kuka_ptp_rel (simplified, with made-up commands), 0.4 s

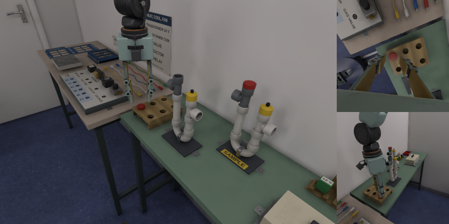R joints -9 52 96 -1 32 -51, 846 131 103, -1 -1 -100, 87 -50 0, 55. Torso joints 225. Camera 512 -493 517, 50 65 -58, 79 -61 1

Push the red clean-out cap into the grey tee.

PTP_REL {A1 0.00, A2 0.62, A3 0.03, A4 0.00, A5 -0.65, A6 0.00}
GRIP(55.1)
